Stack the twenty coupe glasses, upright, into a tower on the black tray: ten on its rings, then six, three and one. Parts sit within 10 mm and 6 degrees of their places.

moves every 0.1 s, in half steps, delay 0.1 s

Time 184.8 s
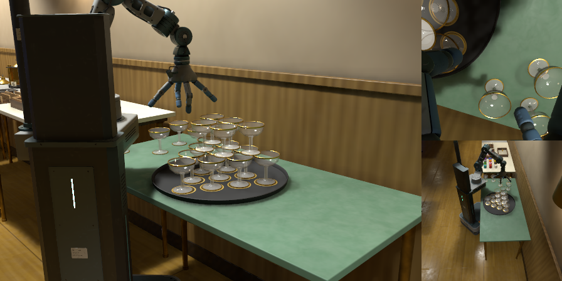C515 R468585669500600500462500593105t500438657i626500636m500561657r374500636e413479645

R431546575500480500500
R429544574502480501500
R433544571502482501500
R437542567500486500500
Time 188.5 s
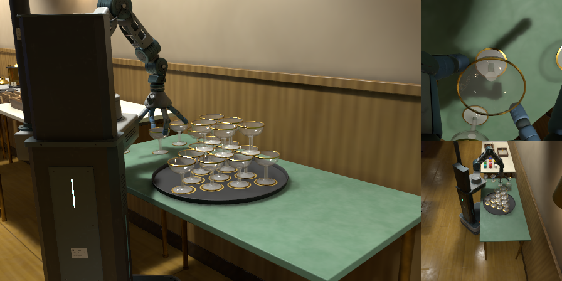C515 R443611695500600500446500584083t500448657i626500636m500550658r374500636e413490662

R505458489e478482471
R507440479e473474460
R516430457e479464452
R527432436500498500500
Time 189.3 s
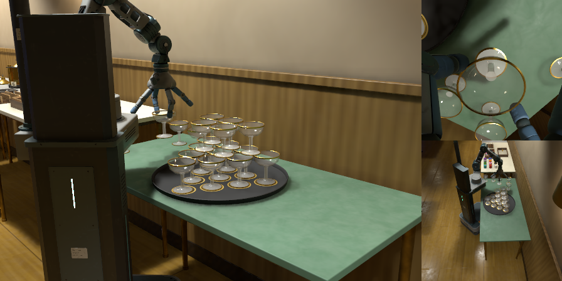C515 R452587673500600501445500583083t500448657i626500636m500550658r374500636e404477643

R537444414
R535444413497498501500
R534442415497498501500
R536442415
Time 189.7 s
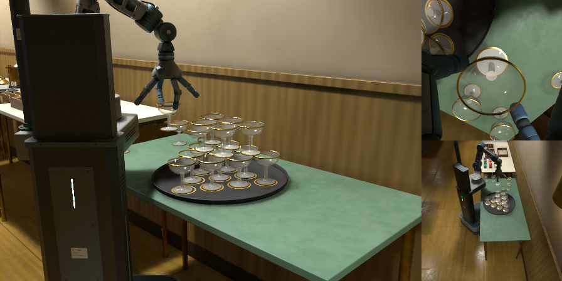C515 R459575654500600501443500582083t500448657i626500636m500550658r374500636e399474636

R536442415498498499500
R534444415
R535444413500498500500
R536446411499498502500
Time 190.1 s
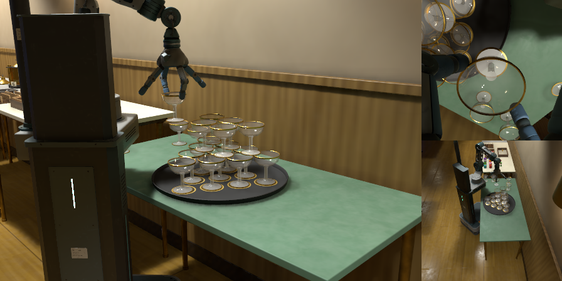C515 R467563636500600501442500581083t500448657i626500636m500550658r374500636e399473634

R538454410
R537466407498498499500
R539480404e553500503
R540490402
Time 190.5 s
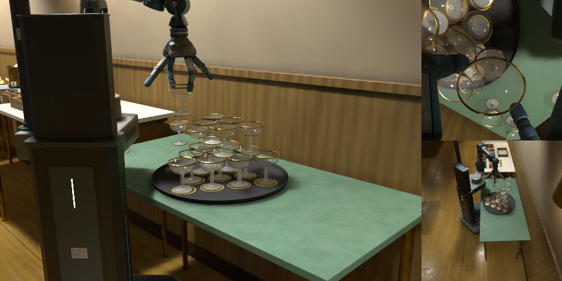C515 R474555616500600501441500581083t500448657i626500636m500550658r374500636e407473634

R541500404499498502500
R534504410
R528508425498500499500
R524512445
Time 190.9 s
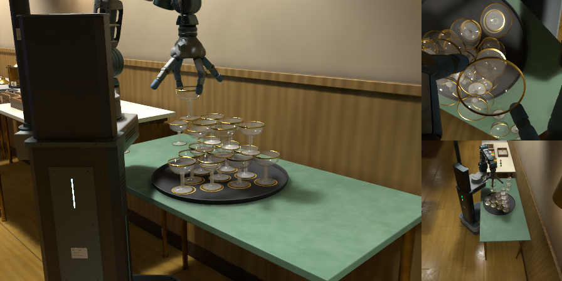C515 R482556598499600501440499580083t500448657i626500636m500550658r374500636e420474630

R516512463
R509508478
R505504489
hold
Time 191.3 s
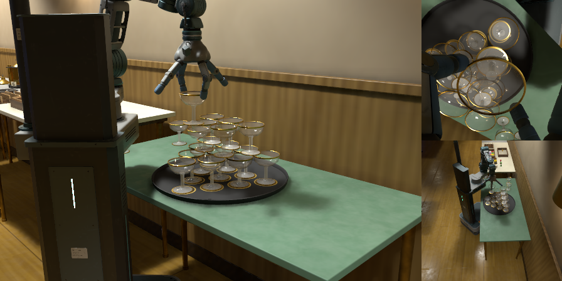C515 R484558592500600500440500580083t500448657i626500636m500550658r374500636e424475628

R500498500
hold
hold
hold
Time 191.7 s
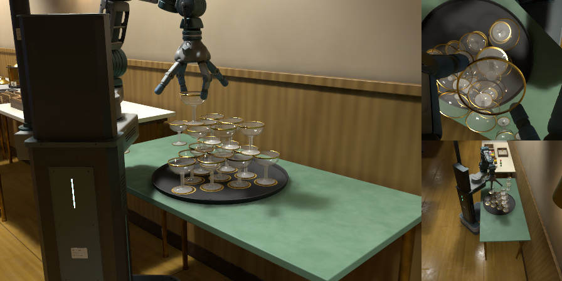C515 R484558592500600500440500580083t500448657i626500636m500550658r374500636e424475628

R499514502
R498530504
R498542504
R500550500
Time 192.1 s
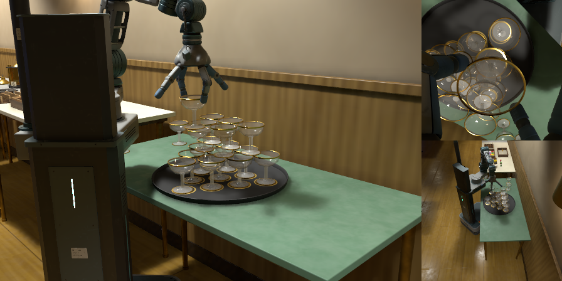C515 R484563592500600500440500580083t500448657i626500636m500550658r374500636e425476627

R500572500
R500590500
R499582502e531512487
R499558502
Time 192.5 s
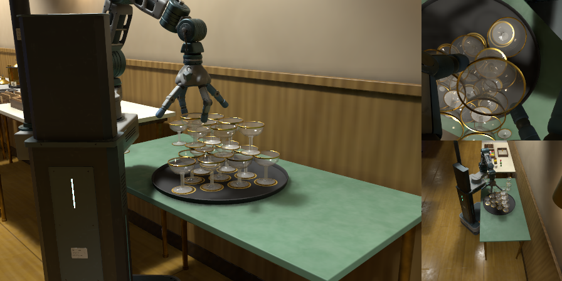C515 R484580592500600500440500580083t500448657i626500636m500550658r374500636e431478624

R500534500
R500520500
R498512499
R500508500
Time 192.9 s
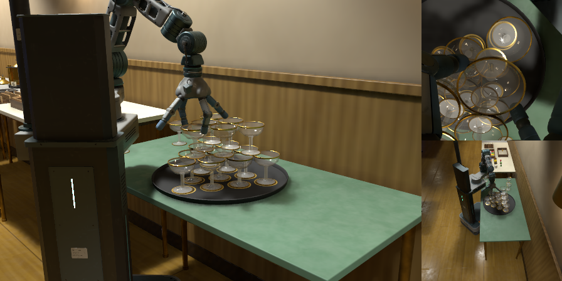C515 R484586592500600500440500580083t500448657i626500636m500550658r374500636e433480623

hold
hold
Rt500490500m500508500
Rt500487500
Rt500487500
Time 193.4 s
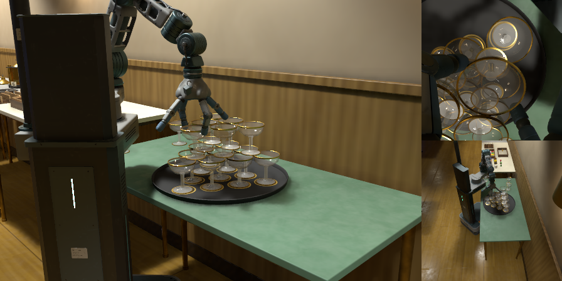C515 R484586592500600500440500580091t500443657i626500636m500553658r374500636e433480623

R500502500t500495500m500508500
Rt500501500
R500500500t500503501m500504500
hold
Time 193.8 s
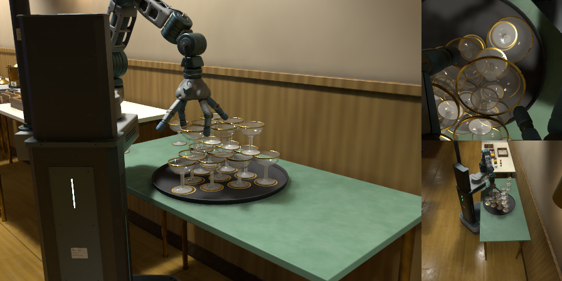C515 R484586592500600500440500580107t500436657i626500636m500561658r374500636e433480623

Rt500502500
hold
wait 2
R500486500
R501472503
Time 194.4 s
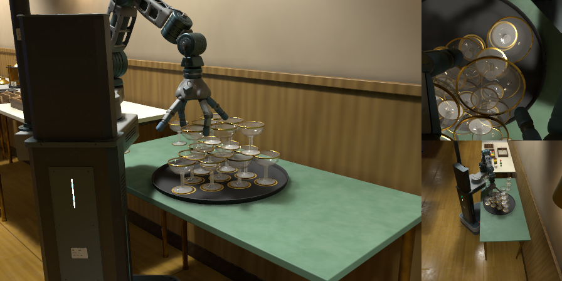C515 R484586592500600500440500580105t500438657i626500636m500562658r374500636e433479623

R500456515
R500450530
R498460560
R498482586500502500500
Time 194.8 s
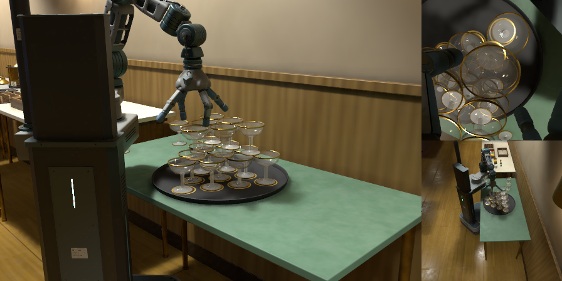C515 R484577597500600500440501580105t500438657i626500636m500562658r374500636e427477628

R498496606502504501500
R500500611502504501500
R500500613500504500500
R500500613500504500500
